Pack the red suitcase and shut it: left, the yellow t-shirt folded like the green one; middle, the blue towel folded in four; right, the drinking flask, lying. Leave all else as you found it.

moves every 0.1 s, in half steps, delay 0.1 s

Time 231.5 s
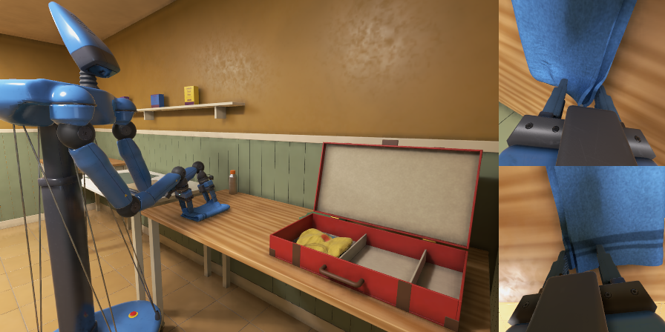C509 R413620601511596524580506441050e370587521 L442619640536593492424534556050e360595603

R490484506504500505500 L490488506507500508500
R493482505 L493486505505500507500
R498484501501500502500 L497484503
R500484500 L500484500502500504500
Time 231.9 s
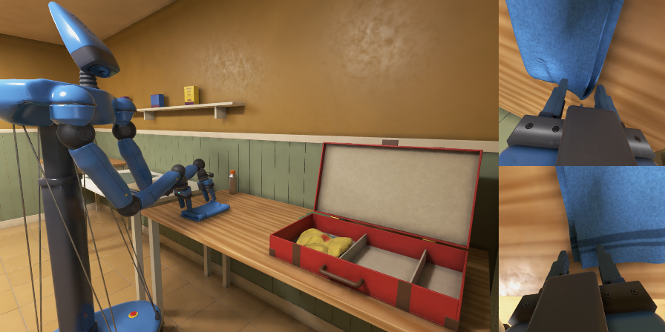C509 R412616603508596526580509441050e370586521 L440616642531595497422527557050e362594604

R500482500 L500484500503500503500
R500482500 L500484500503500503500
R500482500 L500482500502500504500
R500482500 L500482500502500504500
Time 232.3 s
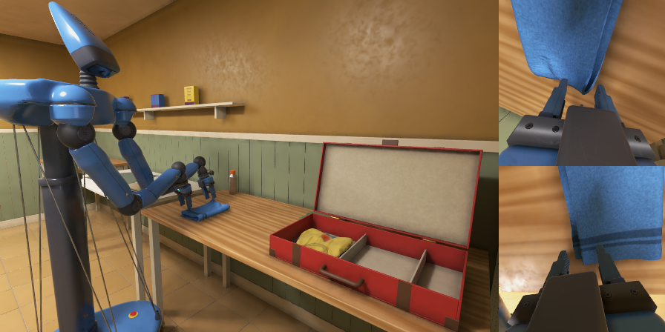C509 R412613603508596526580510441050e370586522 L440613642528596499422524558050e364593605

R500482500 L500482500503500503500
R500484500 L500484500
R500488500 L499488498501502502500
R498492501
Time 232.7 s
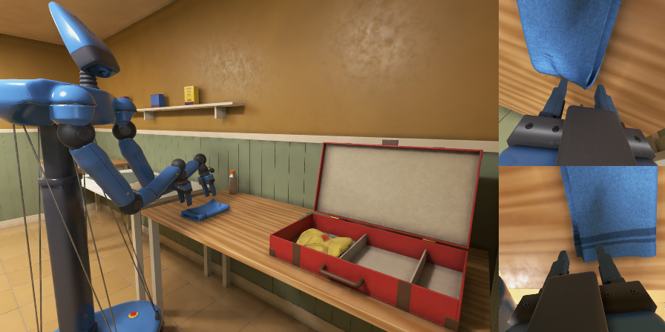C509 R412609603508596526580510441050e371585523 L441609642526596500421522558050e366593606

hold
R500500500
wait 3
L500500500
Re498496496 Le497494499
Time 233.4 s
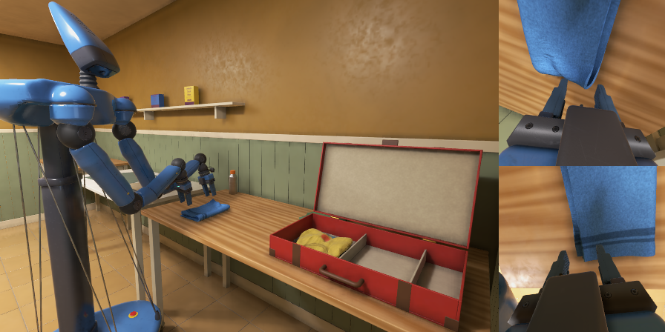C509 R412609603508596526580510441050e371585524 L441609642526597500422521559050e366592606

Re498490494 L500500500e494488496
R500502500e497484493 Le491482495
Re494480491 Le489480494
Re494476490 Le488474492
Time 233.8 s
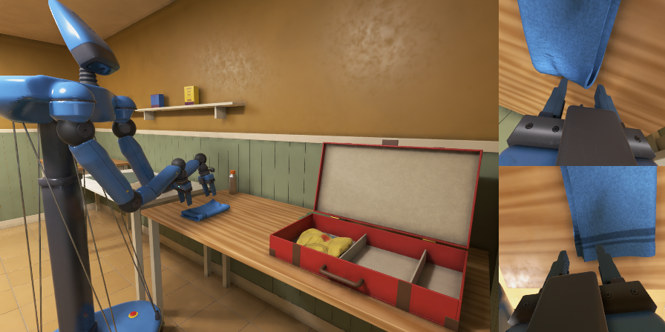C509 R412609603508596526580510441050e371583523 L441609642526597500422521559050e365590605

Re494474490 L500502500e488472492
Re494470490 Le488468492
Re494468490 Le486466493
Re494466490 Le488464492
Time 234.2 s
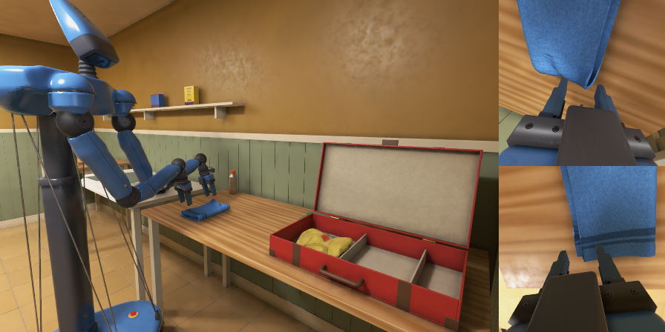C509 R412609603508596526580510441050e370576521 L441609642526597500422521559050e363584604

Re494466490 Le488464492
Re494466491 Le489464494
Re495466493 Le491464493
R499498498e497468493 L500498500e491468495
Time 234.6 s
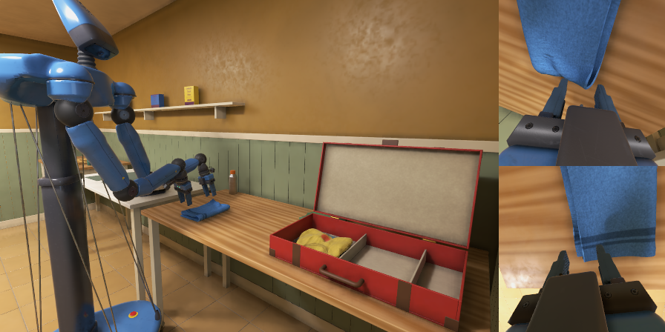C509 R412609603508596526580510441050e369567519 L441609642526597500422521559050e360574602

Re498474494 Le494472496
Re498478496 Le495478498
R500498500e499484498 Le497482497
Re499490498 L499498498
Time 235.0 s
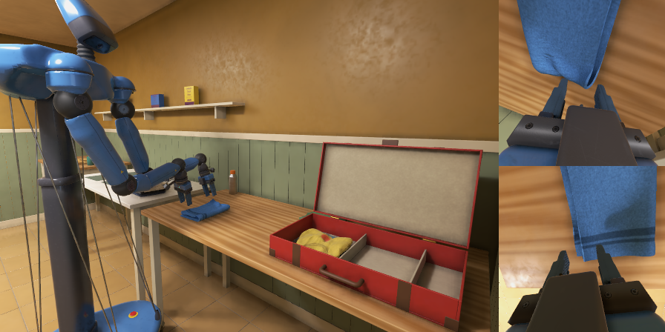C509 R412609603508596526580510441050e368561518 L441609642526597500422521559050e359568601

hold
L500498500
hold
hold
R501498497499492498506 L502498499499492503506
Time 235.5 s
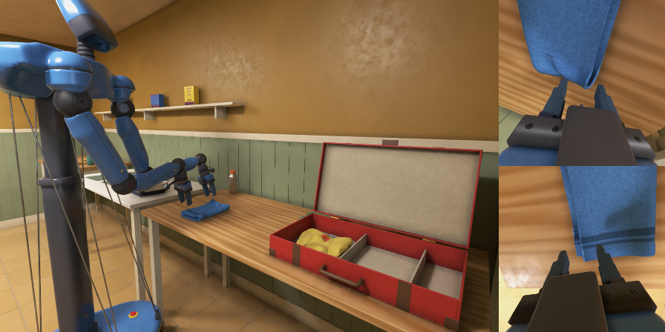C509 R412609603508596526580510441050e368561518 L441609642526597500422521559050e358568601

R505498496498484496500 L505498496495484504500
R508500493495476493500 L509498494493476505500
R509500490494470491500 L512498493492470507500
R511500489494468491500 L512498493490468508500
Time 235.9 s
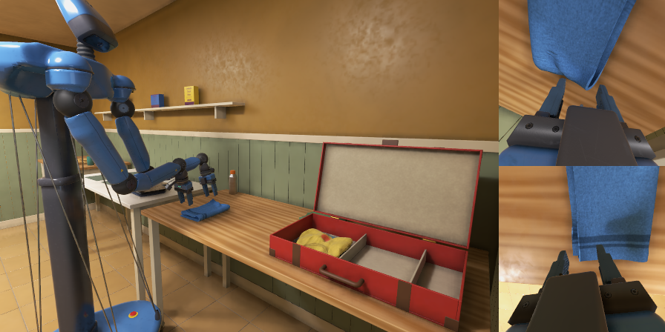C509 R413609602508596525588505453056e368561518 L442609641523597500413520546056e360568602

R511500489494468490500 L510498494490468508500
R511500489494468490500 L512498493492468507500
R509500490494468491500 L512498493492468507500
R509500490494468491500 L510498494490468508500
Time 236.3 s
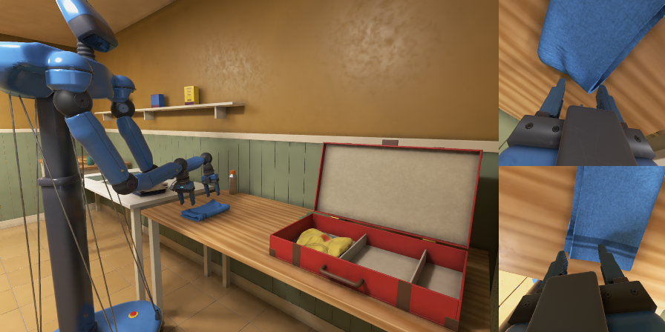C509 R415609599509597523597497476056e369561518 L445608639517599498404517521056e365566603

R509500490494468491500 L510498494490468508500
R509500490494468491500 L512498493492468507500
R509500490494468490500 L512498493492468507500
R507500491494466491500 L510500494492468507500
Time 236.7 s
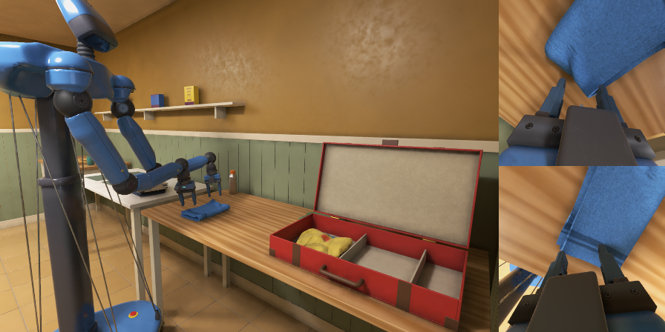C509 R418609597510597521599488505056e370561517 L448608638511599495401510492056e371564605

R508500493494466491500 L509500496493468509500
R508502493495468493500 L509500496494468511500
R507504491493468494500 L511500495496468510500
R507504491493468494500 L509502494497468510500
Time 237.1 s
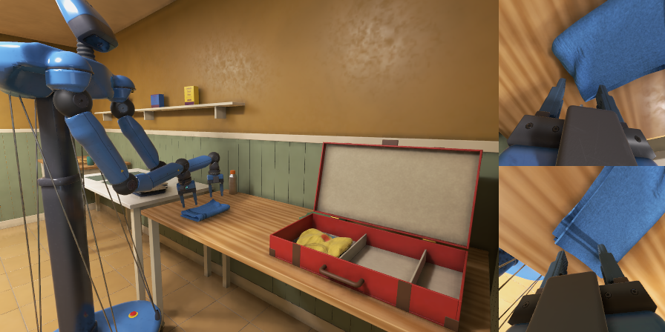C509 R419610595510598519595485528056e370561517 L450608637506600492405503470056e375562607

R508504493493468494500 L509502494497468510500
R507506491493468494500 L509504494496468510500
R507506491496468495500 L509504496496468510500
R505508491496468495500 L509506496496468510500
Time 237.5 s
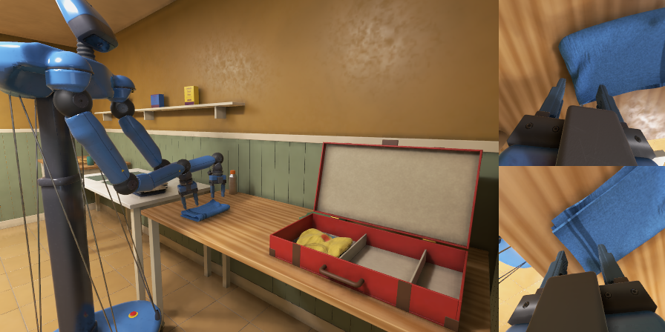C509 R421611593510598517584482551056e371561517 L452609636500600490415495447056e379559608

R505508491493468494500 L509506494496468510500
R508508493493468494500 L509506494496468510500
R506506493493470494500 L509506496496468510500
R504506494496476495500 L507504497497474510500
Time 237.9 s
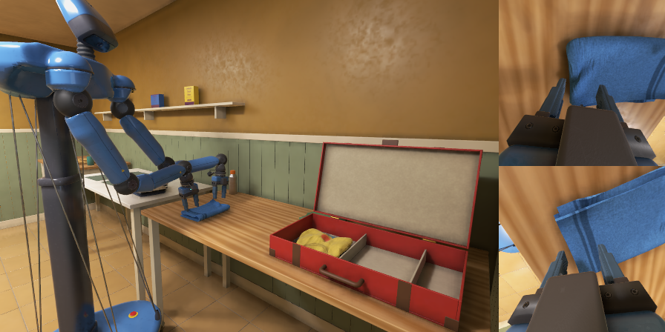C509 R422613591510598515568482571056e371561517 L454611635494599486432486428056e384556610

R503506497497482497500 L504502498498482505500
R501502497497490499500 L501502497499490503500
hold
L500498500
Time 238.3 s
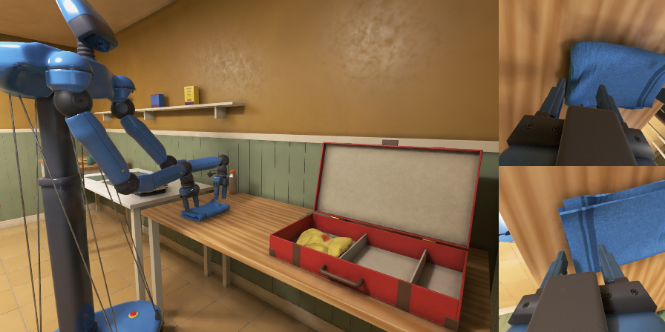C509 R423614591510598514559483579056e372561517 L455612634492598484442482421056e387554611

hold
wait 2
R500504500 L500506500
R500510500 L500512500
R500516500 L500518500
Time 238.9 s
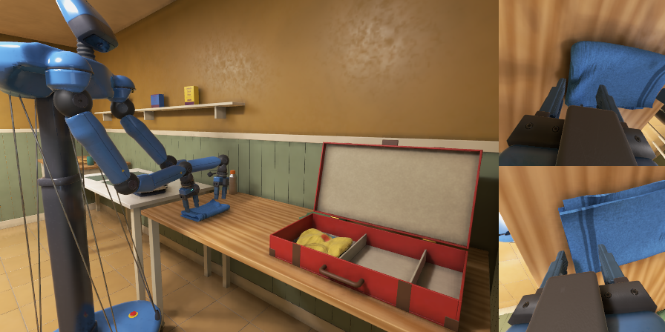C509 R423614591510598514559483579056e372561517 L455613634492598484442482421056e387554611

R500520500 L499522498
R500520500 L499524498500502500500
R501520502 L499524498
R501522502 L500524500
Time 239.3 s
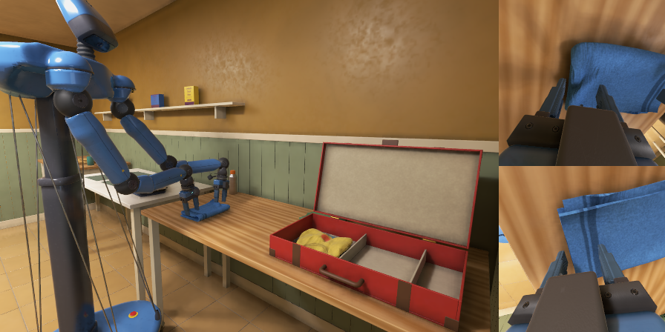C509 R423619591510599514559483579056e372561517 L455618634492598484441482421056e387554611

R500520500 L497524499
R500516500 L500518500501500497500
R500510500 L500514500
R500504500
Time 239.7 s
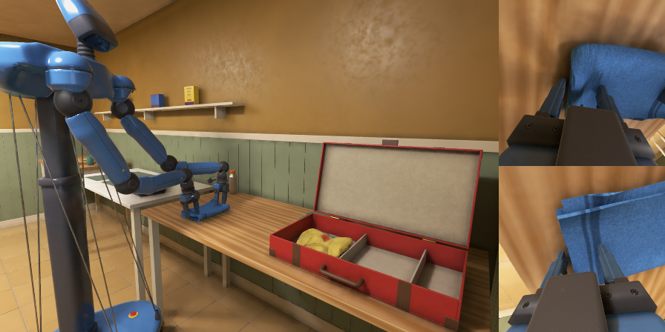C509 R423623591510599514559483579056e372560517 L455622634492598484441483421056e387554611

hold
hold
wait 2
R500502500 L499502498
R500506500 L499506498
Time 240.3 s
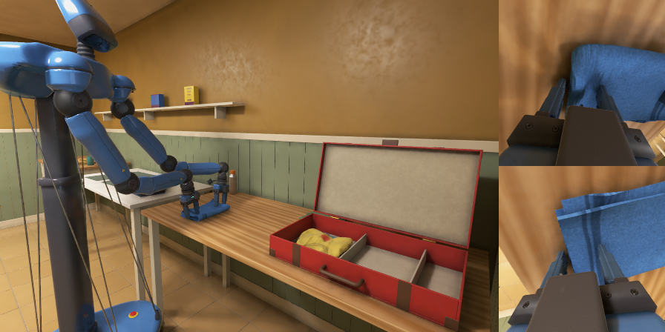C509 R423623591510598514559483579056e372560517 L455623634493598484441483421056e387554611

R500508500 L500506500
R500506500 L500504500
R500504500500500500500 L500504500
R500504500
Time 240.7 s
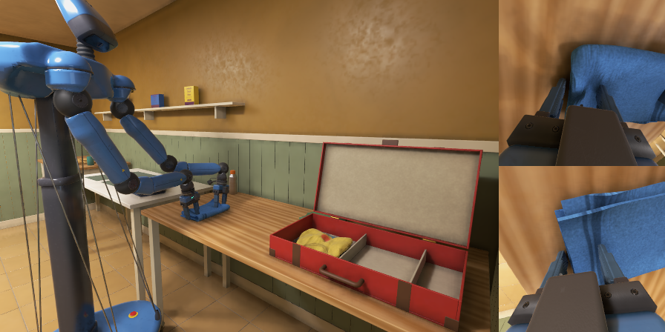C509 R423624591511598514559482579056e372560517 L455624634493598484441483421056e387554611

hold
R500506500 L500504500
hold
L500504500
R500504500498500501493 L499504498500500500494
R501504502500500500500 L498504496499500503500
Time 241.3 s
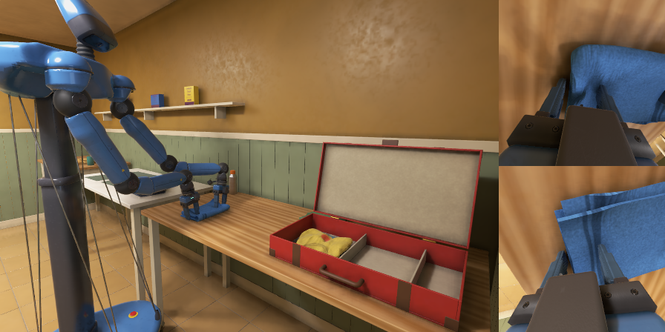C509 R423624591511598515559482579056e372560517 L455624634493598484441483421056e387554611

R504506505502500499490 L496504495497500503488
R504504505502500499500 L497504497
R503506503502500499490 L497504497499500503493
R503506503502500499500 L496504495497500503500
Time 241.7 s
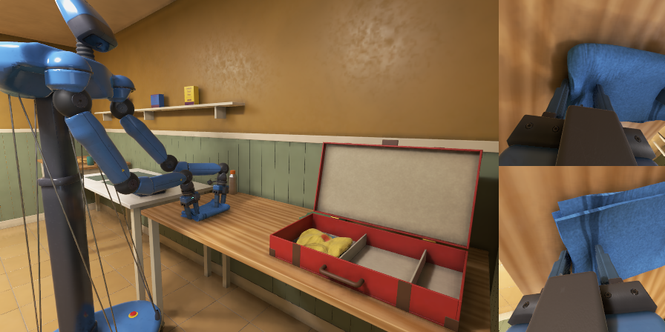C509 R424624592512598516558480579046e372560517 L454624633491598483441481422044e387554611

R501506502502500499493 L497504497496500502494
R503506503503500497500 L496506495494500502500
R501508502501500497494 L496504495495500504493
R502506504502500499500 L496504495497500503500
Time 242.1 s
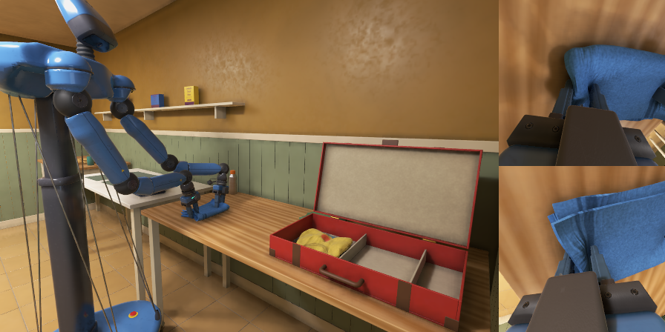C509 R425624594515597520558475578027e371561516 L453624632489597479442476422027e389553612

R503508501504500498493 L498506496497500503493
R503506501504500498500 L496504495495500504500
R501508502503500497492 L496504495494500502493
R503506503503500497500 L496506495495500504500
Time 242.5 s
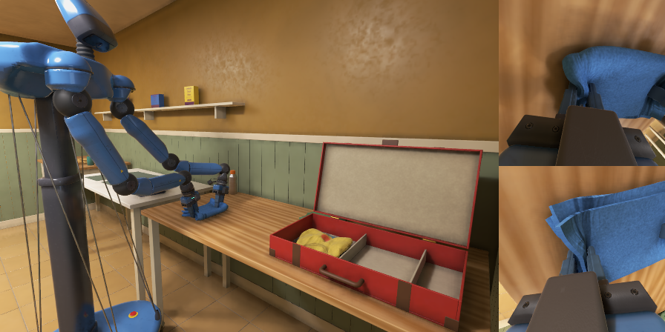C509 R425624595517596523557472577021e371561516 L452624631486596476442473423020e389552612

R503508501504500498492 L496504495495500504492
R503508501502500499492 L497506497497502503492
R499510498500500500494 L499508498498502501494
R499510498498500501494 L499506498500500500494
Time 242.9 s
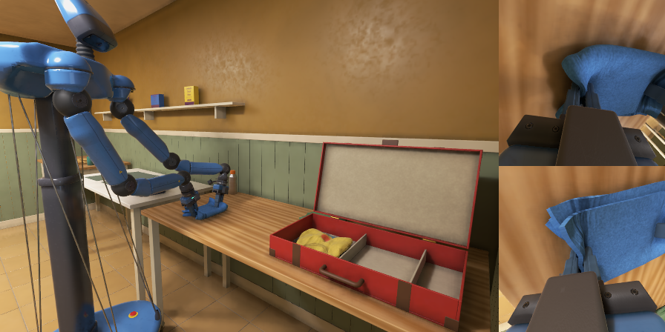C509 R426623595519595526557468576012e370562515 L452624630484595473442469424013e391551613

R499510498498500501494 L500506500500500500494
hold
R499512498499500503500 L500508500
hold
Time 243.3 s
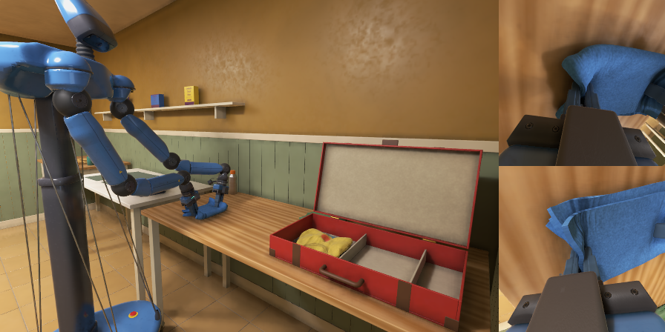C509 R426623595519595526556468576011e370562515 L452623630484595473442469425011e391551613

hold
hold
R499504498 L500500500502500499500
R499496498497500503500 L500492500506500498500
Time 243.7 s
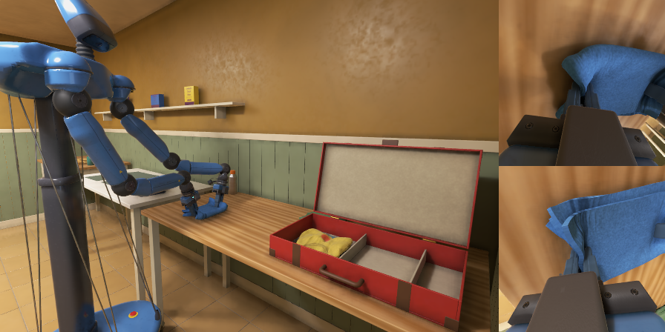C509 R426623595519595525556468576011e370562515 L452623630484595473442469424011e391551613

R499486498493500505500 L499482498507498495500
R500474500493500505500 L497474499508498493500
R500466500495500504500 L498468501510500494500
R499466498495500504500 L500464500510500494500
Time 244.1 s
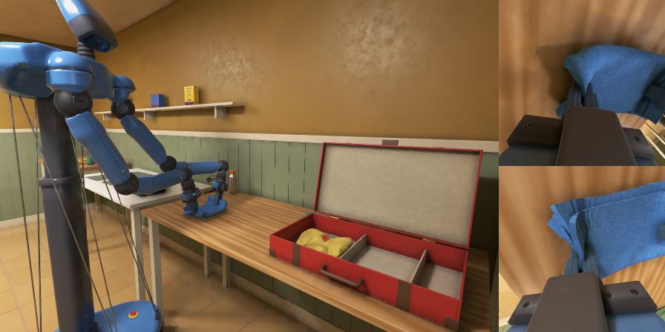C509 R426618595515596521557474578011e372561517 L452618630489597480442477422009e385556610

R500466500493500505500 L499464498508500493500
R500468500493500505500 L499468498508500493500
R500474500495500504500 L500474500509500494500
R500482500497500503500 L500482500
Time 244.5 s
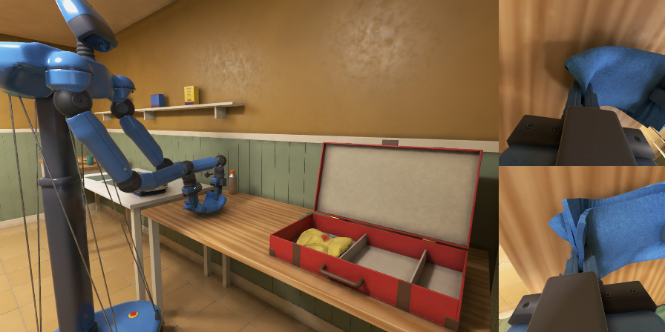C509 R426612595513598518558478579011e373559519 L451611629493599485441484421009e382558608

R500490500 L500490500504500498500
R500496500498500501500
L500500500
hold
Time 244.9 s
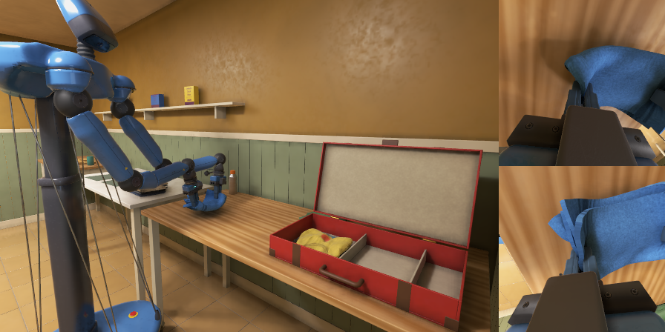C509 R426610596512598517558479579011e374558520 L451609629494599487441486421009e381558607

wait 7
R499496498 L500496500
R499488498e501484502 L500488500e497486499
R500474500e501468502 L500474500e497472499
R498460501e501460502 L500460500e498462501
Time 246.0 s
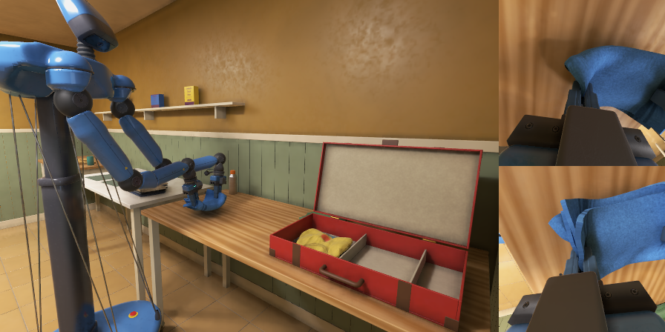C509 R427609595512598517558479579011e374557520 L451608629494599487441486421009e381557607

R497450499e501460502 L500450500e500460500
R499448498e501458502 L500448500e500460500
R499456498e501458502 L500454500e498460501
R499462498e501458502 L500460500e497460499
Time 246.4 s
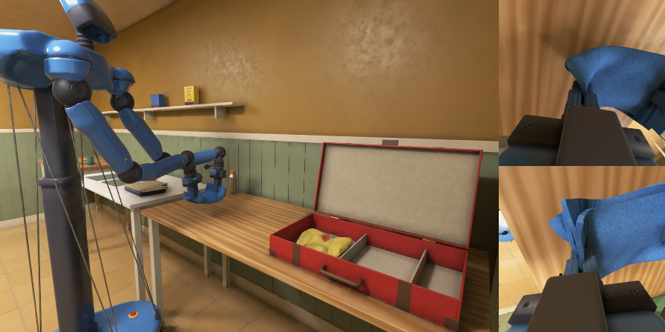C509 R426597596512598517558479579011e374546520 L451597629494599487441486421009e381546607

R500460500e501458502 L500460500e497460499
R500460500e501458502 L500460500e497460499
R497458499e501458502 L500458500e498460501
R497460499e500460500 L498460501e498460501
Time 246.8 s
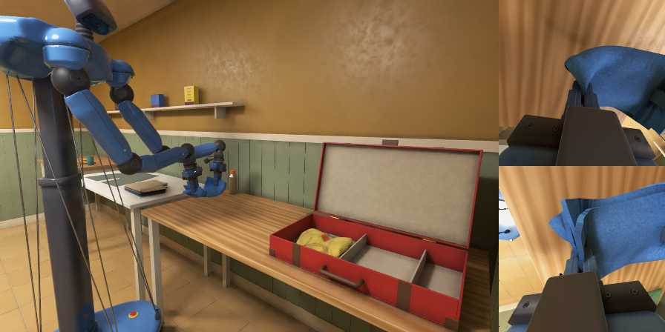C509 R427589596512598517558479579011e374539520 L451589629494599487441486421009e381539607

R499460498e501460502 L500460500e498462501
R499464498e501460502 L500464500e497462499
R500476500e500462500 L500476500e497464499
L500490500
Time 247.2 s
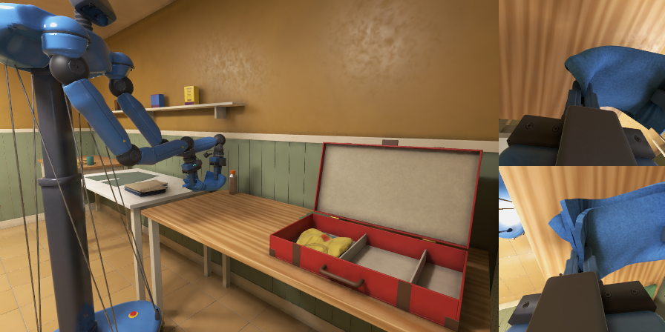C509 R426580595512598517558479579011e374530520 L451580629494599487441486421009e381530607

hold
R499498498
hold
hold
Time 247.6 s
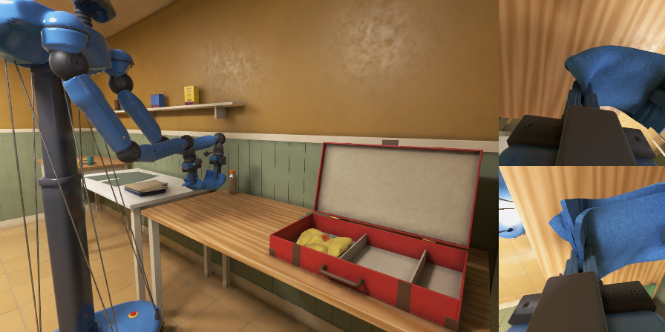C509 R426580595512598517558479579011e374528520 L451579629494599487441486421009e381528607

hold
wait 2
B502499499
B504497499
R500498500 B506495500
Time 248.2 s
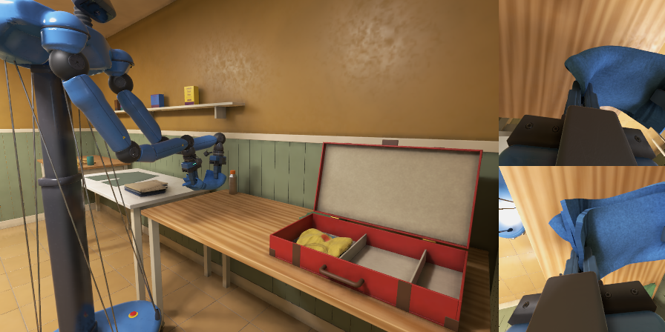C509 R427579595512598517558479579011e374528520 L452579629494599487441486421009e382528607

B507493500
B509492499
B511490499
B513489499
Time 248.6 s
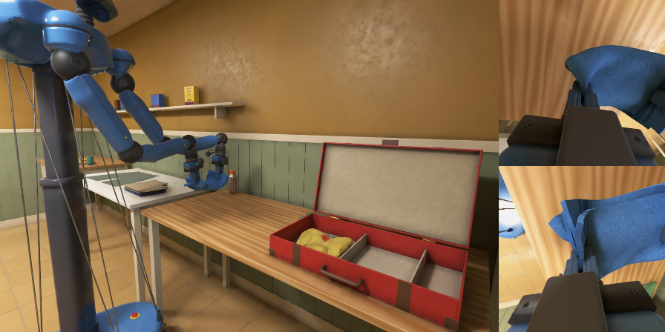C509 R430579593512598517558479579011e378528517 L455579626494599487440486421009e385528604

B515487499
B517486499
B518484499
R501500497 B519483499
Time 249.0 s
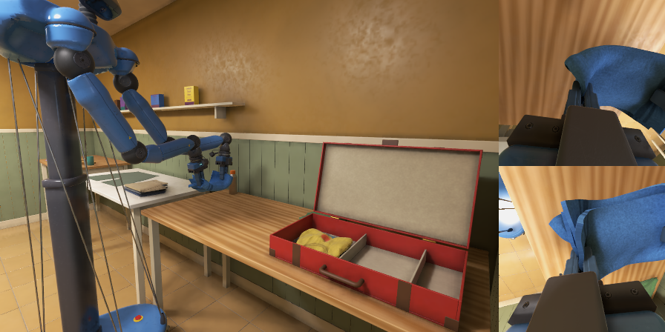C509 R437579587512598517558479579011e385528512 L462579621494599487440486421009e392528599

B521481499
B523480499
B524478499
B525477498
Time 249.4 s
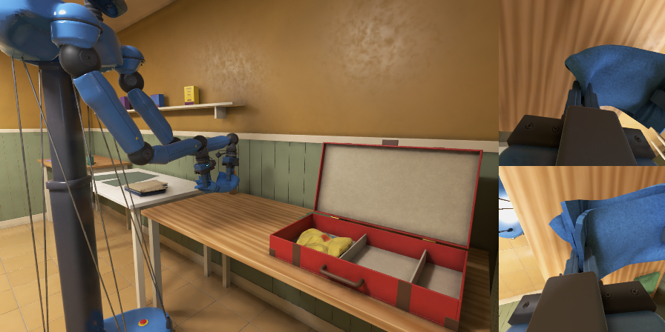C509 R448579579512598517559479578011e395528504 L473579613494599487440486421009e403528591

B527476498
B528476498
B529474499
B531473498
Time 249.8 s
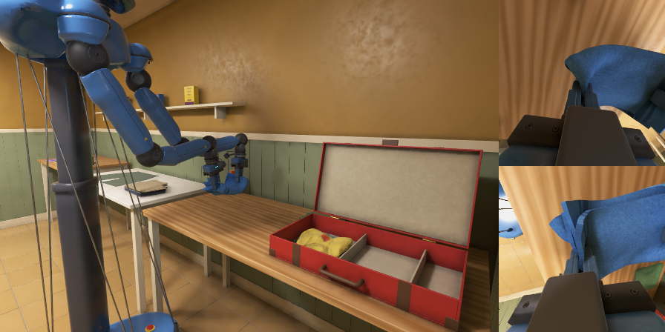C509 R461579569512598517559479578011e407528494 L486579602494599487440486422009e416528581

B532472498
B532471498
B533470498
B534470498
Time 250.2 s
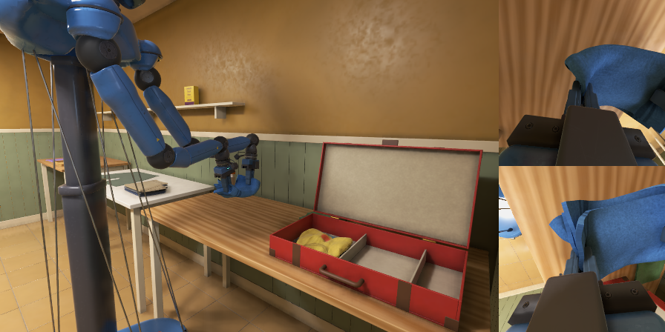C509 R476579557512598517559479578011e422528483 L502579590494599487439486422009e431528569

B535470498
B536469498
B536468498
B536467498
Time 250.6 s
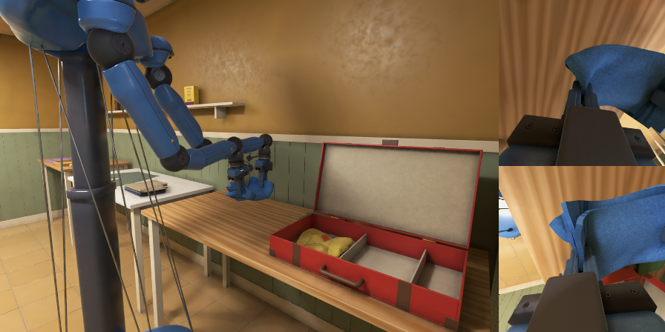C509 R493579544512598516560479577011e439528470 L519579577494599487439486422009e448528556

B536467498
B537467498
B537467498
B537467497
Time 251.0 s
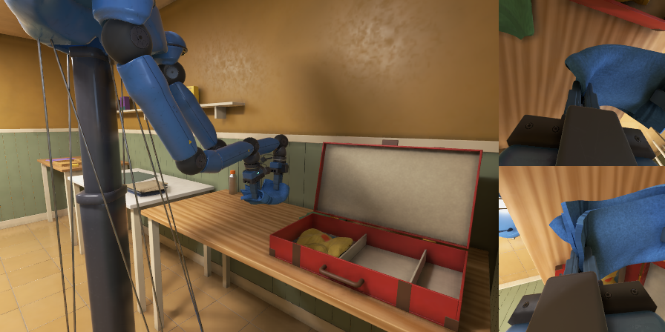C509 R513579527512598516560479577011e460528452 L539579560493599487438486423009e470528538

B537467497
B537468498
B537468498
B537468498
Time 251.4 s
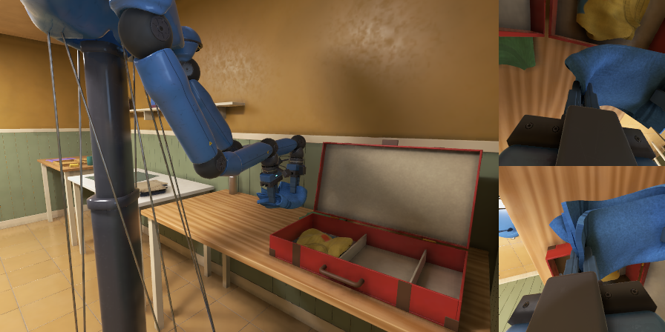C509 R528579514513598516561479577011e473528441 L555579547493599487438486423009e484528527

B536468498
B535468498
B535469498
B534470498
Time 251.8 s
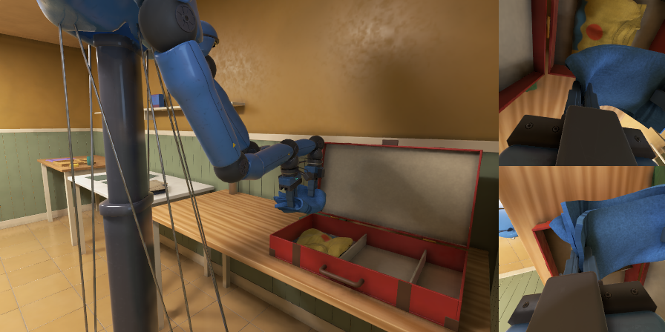C509 R546579500513598516561479576011e490528427 L572579533493599487437486423009e501528513

B533470498
B532471498
B532472498
B531473498
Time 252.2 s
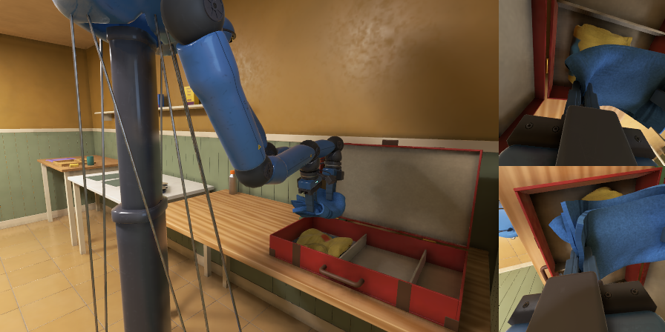C509 R564579485513598516562479576011e509528411 L590579517493599487437486424009e521528497

B530474498
B528475498
B527476499
B526477499
